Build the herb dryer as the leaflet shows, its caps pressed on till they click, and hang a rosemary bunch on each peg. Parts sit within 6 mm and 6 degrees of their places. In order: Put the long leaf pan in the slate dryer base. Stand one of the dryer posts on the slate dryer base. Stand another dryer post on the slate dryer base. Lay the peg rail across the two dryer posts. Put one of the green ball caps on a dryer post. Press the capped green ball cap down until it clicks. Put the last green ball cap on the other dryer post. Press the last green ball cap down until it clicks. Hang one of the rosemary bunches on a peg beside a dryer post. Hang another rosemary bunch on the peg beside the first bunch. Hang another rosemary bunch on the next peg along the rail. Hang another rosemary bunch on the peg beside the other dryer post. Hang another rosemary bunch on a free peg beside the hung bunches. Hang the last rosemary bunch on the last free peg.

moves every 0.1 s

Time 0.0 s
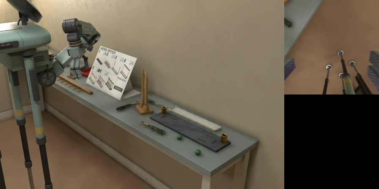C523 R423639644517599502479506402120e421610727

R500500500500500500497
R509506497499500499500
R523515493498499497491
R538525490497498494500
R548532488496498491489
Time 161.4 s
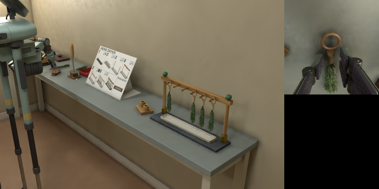C523 R314715897516593533437484576030e277681793

hold
R499500500500500500481
hold
hold
hold
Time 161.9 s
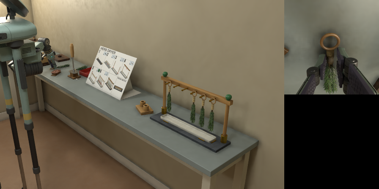C523 R313715897516593533437484576015e277681793

hold
hold
hold
R500499500500500500497
R500499500500500500497
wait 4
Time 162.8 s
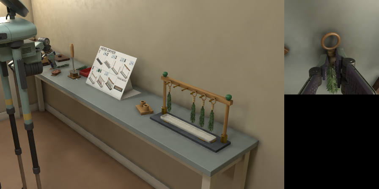C523 R313715897516593533437484576013e277681793

R500488500
R501475500
R503466498501501500500
R506465495502503500500
R514459489504506500500
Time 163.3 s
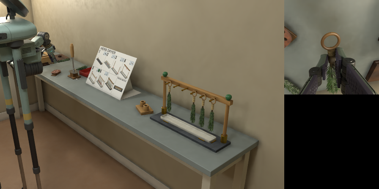C523 R315701896517592535439482577013e277675794

R521453484506509500500
R527450479507511501500
R529450477507512501500
R531450475508513501500
R532450474508514501500
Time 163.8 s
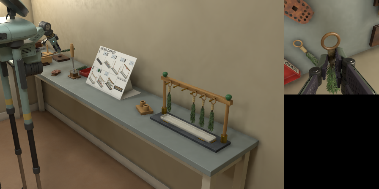C523 R328678886523588542454472584013e273668793

R533451473509514502500
R534453471509514502500
R536454469509514502500
R535456468509514502500
R536459465510515503500
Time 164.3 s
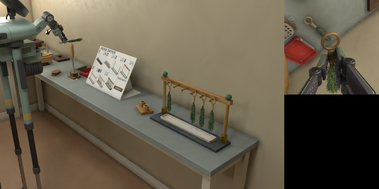C523 R348651869531581550479454586013e273659793

R536462463510515503500
R538466459509515504500
R539472457509516504500
R539479454509516504500
R539483451509516504500
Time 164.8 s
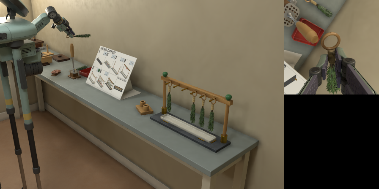C523 R367636846540574554507439579013e276650795

R538488450508516505500e514490508
R538493449508516505500
R538499449507516505500
R536501449507516505500
R532503453506514504500
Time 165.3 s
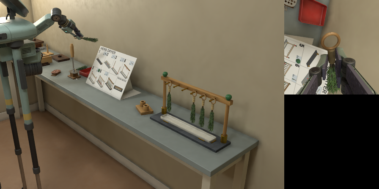C523 R387634820547571552533430564013e284644799

R525504463505511503500
R515504479503507502500
R506502492
hold
hold
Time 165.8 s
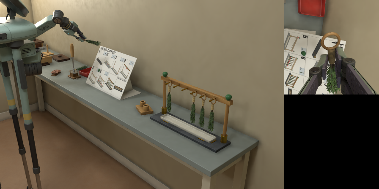C523 R392635812550570551540429558013e288641801

B501498500
B503492500
B507484500
B511476500
B514470499
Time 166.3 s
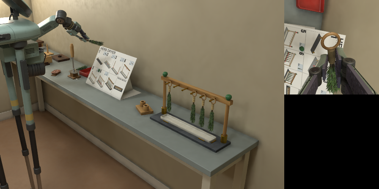C523 R399635809550570551540429558013e293641799

B516465499
B517461499
B518459500
B518460500
R500500500 B517463500
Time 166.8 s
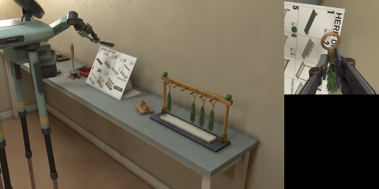C523 R420635800550570551540429558013e314641790

B514469499
B511474499
B508482500
B505490500
hold
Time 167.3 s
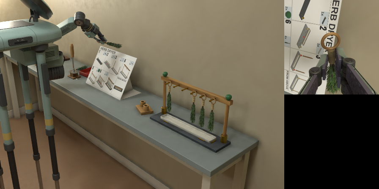C523 R430635796550570551540429558013e326641785

hold
hold
hold
hold
R511503485503505502500
R524506468506510504500
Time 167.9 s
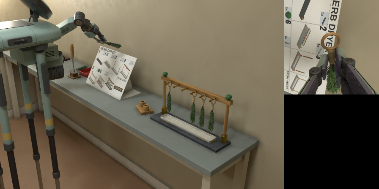C523 R431636795551570551542429557013e326641785

R535508453509515505500
R537509448510516505500
R538510446510517506500
R539510445511517506500
R539510444511517505500
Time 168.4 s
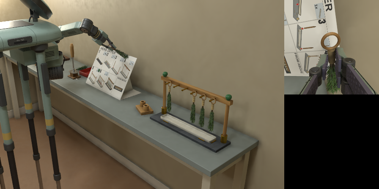C523 R450640768557567548561427529013e345628788

R537510444511517505500e555476499
R537510443511517505500e567486500
R537510442512516504500e572489495
R536510443512515504500e573492490
R534509443512515504500e576498484
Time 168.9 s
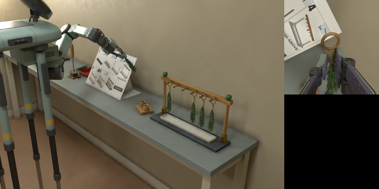C523 R469646740564562544571430495013e379619786

R534510441513516504500e575498477
R534511441513515503500e571499471
R532510442513514503500e565499465
R532510441513514503500e557494459
R532510440514514503500e556500455
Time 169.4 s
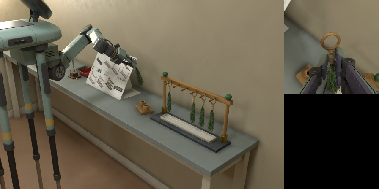C523 R487651710571557541570440461013e414617770

R532509440514513502500e553504452
R532511441514512502500
R533511443514512502500
R534510443515512502500e536508448
R536511443515512502500e534516448
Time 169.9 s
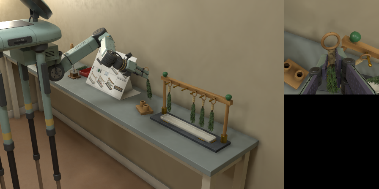C523 R504656679577550540561458433013e438618743

R538514446515511502500e528514447
R540513449515510501500
R543514449516510501500
R544515451516510501500
R547516453517509501500
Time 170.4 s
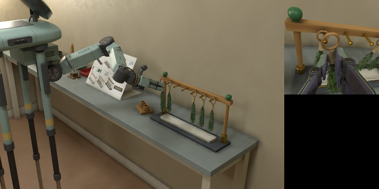C523 R525663652582541539550482415013e449625714

R547515457516508501500
R544514464514507501500
R537512472511506501500
R523508485507504500500
hold
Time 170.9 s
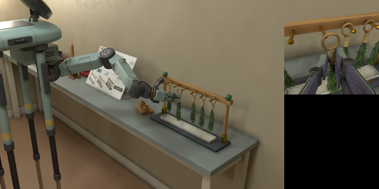C523 R544670635585534540541503409013e452635690

hold
hold
hold
hold
R505500508500501500500
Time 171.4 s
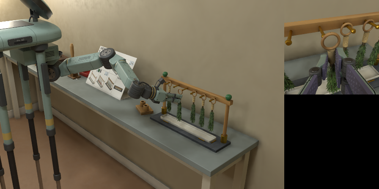C523 R545670636586534539541503409013e452635691

R510500515
R513500517500501499500
R513501513
R513501512
R513501512
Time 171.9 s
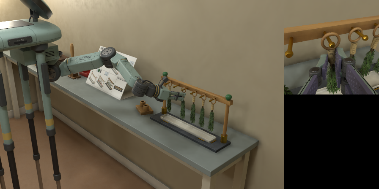C523 R551670642586533538539503408013e453635696

R510503509
R505506504
R502506501
hold
hold
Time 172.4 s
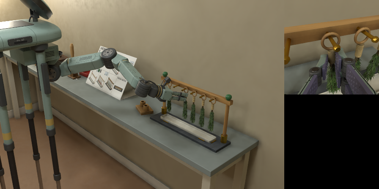C523 R553672645586533538539503408013e453636697

hold
hold
R499500500500500500517
hold
hold
hold
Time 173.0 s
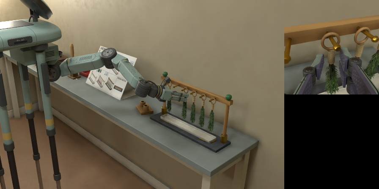C523 R553672645587533538539503408028e453636697

hold
hold
R499500499
R491500492
R483500484
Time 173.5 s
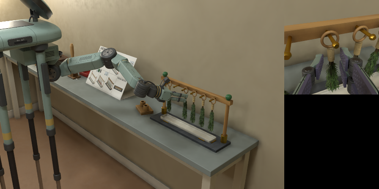C523 R551672643587533538539503408030e453636697

R478500479
R477500482499500500500e498495491
R479500494497499501500e498492502
R479499508495498501500e499490515
R475499525490496501500
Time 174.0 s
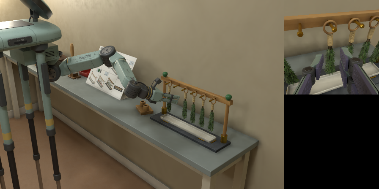C523 R539672640586535537540498409030e452633697

R469499538486494502500
R465499548484493502500
R463498552483492502500
R463499554483490502500
R464498554484490502500e484494557
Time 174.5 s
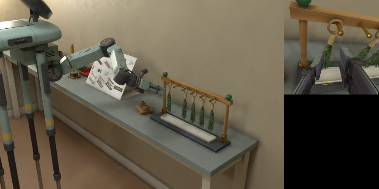C523 R521671664580548536552474419030e449628725

R465498555484489502500e480495557
R465497556484489502500
R465498555484488502500
R465498556485488502500
R465498556485487502500
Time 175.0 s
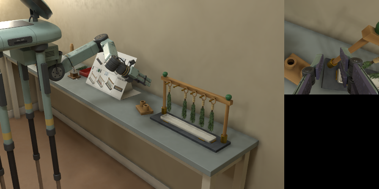C523 R502670691572559535566456439030e436628754

R466497555486487501500
R465497556486487501500
R465497555487487501500
R465497556487486501500
R466496556488485501500e443505538
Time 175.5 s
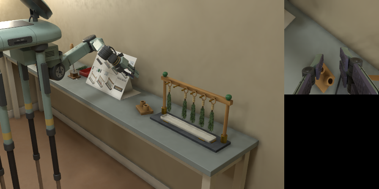C523 R484668719564568535577445467030e414635779

R465496556488485501500e436499533
R465495555489485500500e436505529
R466495554489485499500e439516524
R466496555490485499500
R465495556490484499500
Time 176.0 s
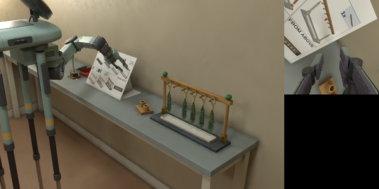C523 R466666747556574536580440499030e381641793

R465495554491484499500e434507507
R468495549492485499500e437501502
R473495541493488499500
R484497525496492499500
hold
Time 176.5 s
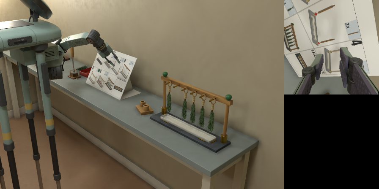C523 R453664767550578538576439523030e354645794

hold
hold
R489498517497495499500
R477496535495490498500
R467494549493485497500
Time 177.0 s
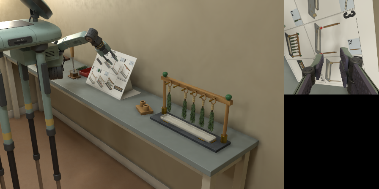C523 R447663775548578539573439532030e347648794

R465494552492484497500
R463494555492483496500
R463494555493483495500
R462494555493482495500
R463494554493482495500
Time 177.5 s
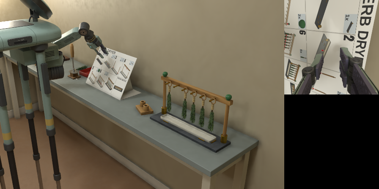C523 R428660803542581541554441560030e327657787

R463494554493482495500
R463494553493483495500
R462495554493483495500
R462495554493483495500
R462496554493482494500e492504495
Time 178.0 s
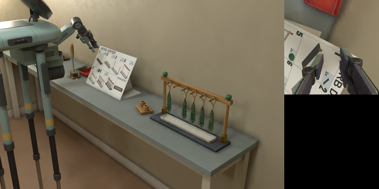C523 R410657828538582542530446579030e318661782

R462496553492482494500e497502498
R462498552492482494500
R461499552492482494500
R459501552491481494500
R459503551491480494500
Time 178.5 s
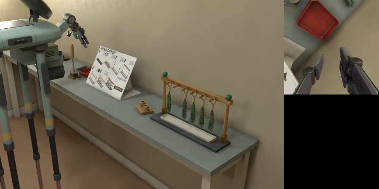C523 R387657857534586540493460592030e317660782

R459507549491479494500
R457512547490478494500
R456520542489477494500
R457527536489476495500
R458538527488475495500
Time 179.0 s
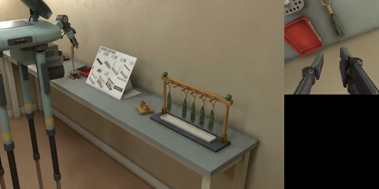C523 R364666879528590534454482587030e320657784

R461546515488476496500
R466553502490478497500
R472556492491480498500
R479554484492483499500
R486547482494487499500
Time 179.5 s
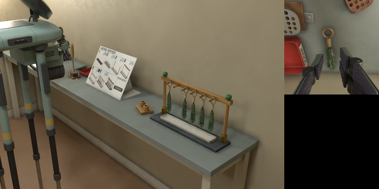C523 R349693876522594527425498567030e315669780

R493528487497493499500
R497510495
hold
hold
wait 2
R500499500
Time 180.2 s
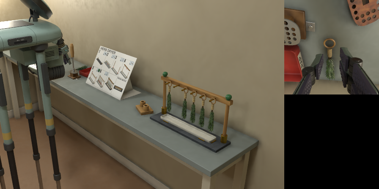C523 R348698874522594526423500564030e313674777

hold
hold
hold
R507510506500499500500
R514519513
R518527516499499501500
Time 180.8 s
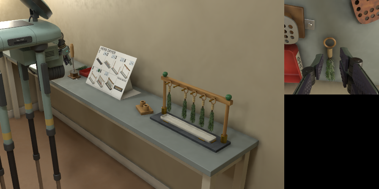C523 R351702877522594526423500563030e315675779

R515525514500499501500
R512524512
R509522509
R507520507
R505516505500499500500
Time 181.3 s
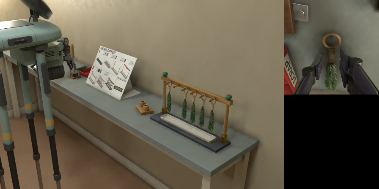C523 R357714882521594526422500563030e321678782

R502509503
R501504501
hold
R500500500500500500480
hold
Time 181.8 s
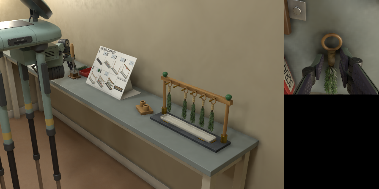C523 R357716883520594526422500562028e322679782

hold
hold
hold
hold
hold
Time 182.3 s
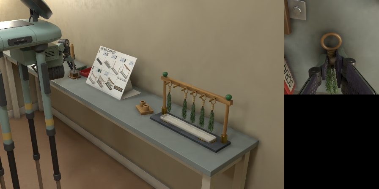C523 R357716883521594526422500562014e322679782

R500500500500500500496
hold
hold
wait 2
R500486500
R500471500500501500500
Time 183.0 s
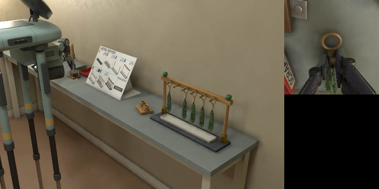C523 R357715883521594526422500562013e322678782

R501457499501506499500
R503452497501511498500e502478505
R506442495502520497500e505472507
R510433491503528497500
R513433487505532496500
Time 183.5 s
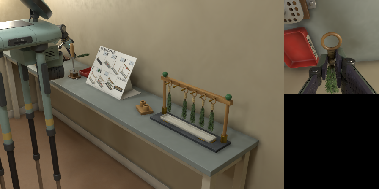C523 R360684880532592521446499584013e324665785

R517434484508533496500
R521441480510532496500
R526445475511532496500
R531449469513531496500e493483496
R536455464515530497500e487487492
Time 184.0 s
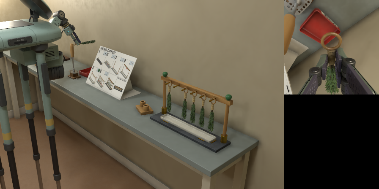C523 R372657870547587516494485599013e324652785

R542465456516529498500e483494490
R546474451515526500500
R549482448515524501500
R549488446515522501500
R548495445515519501500
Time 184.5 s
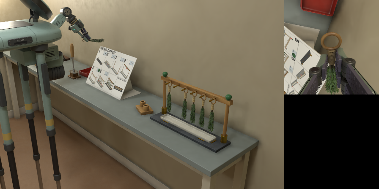C523 R398643842554582518540456580013e318652782

R548499444514518502500
R546503444514516503500
R546505443513516504500e507506505
R546508441513515504500e513503508
R544509442513514504500
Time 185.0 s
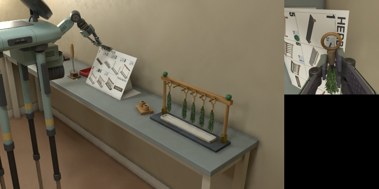C523 R421645813554581524563443553013e320654783

R543511440513514504500
R541511441513514504500
R541512439513515505500
R539513440512514505500
R538513439512513504500e539478512
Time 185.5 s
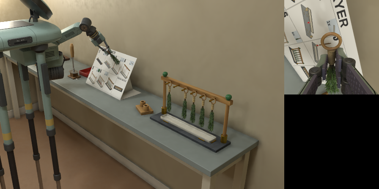C523 R442651782553579530577440522013e332646788

R537513438513513504500
R538514437513514504500
R537514438513513504500e562467503
R536513439512513504500e570471499
R537512439512512503500e575469491
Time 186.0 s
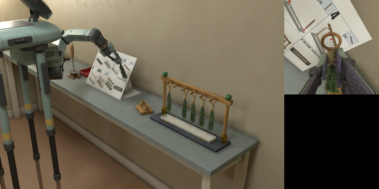C523 R462659750554576535583446489013e361630791

R538511438513512503500e581471483
R538510439514512502500e585481477
R538510440513512502500e584488469
R538510439513511502500e580488460
R539509439514511501500e578497453
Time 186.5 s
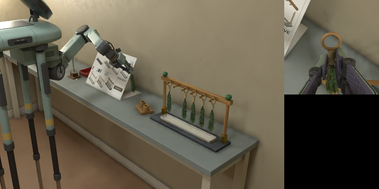C523 R482664719559569542580456460013e404619778

R540508438515511501500e573501447
R541508438515510500500e563497440
R542507438515510500500e553494435
R542506440516510500500e545497433
R543506440516509500500
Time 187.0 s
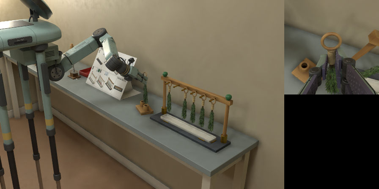C523 R501667691565558549573470439013e436618747

R543505440516509499500
R543504441516508499500
R543504443516508499500
R544504443516507498500
R544503444516507498500
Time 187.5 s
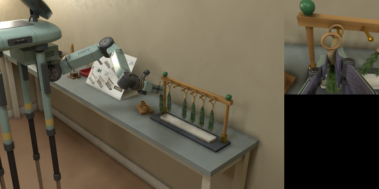C523 R525670657573540556563491423013e449623710

R541502447516506498500
R526502468510504498500
R511501488504503499500
hold
hold
